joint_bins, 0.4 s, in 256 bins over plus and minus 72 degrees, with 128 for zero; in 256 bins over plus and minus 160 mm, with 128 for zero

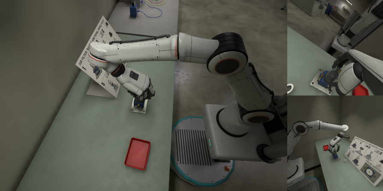R joints 8 39 66 -58 146 122, 577 -88 114, -1 0 -100, -99 15 1, 52, tips 22 30 177, 34 103 178, 9 103 178, -14 57 93, -30 55 84. Torso joints 486. Base. Camera 543 300 722, 2 -53 -85, -100 -5 1

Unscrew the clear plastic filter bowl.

127 128 129 126 127 124 55 128 132 128 128 127 128 128 126 128 128 128 128 128 128 127 128 128 128 128
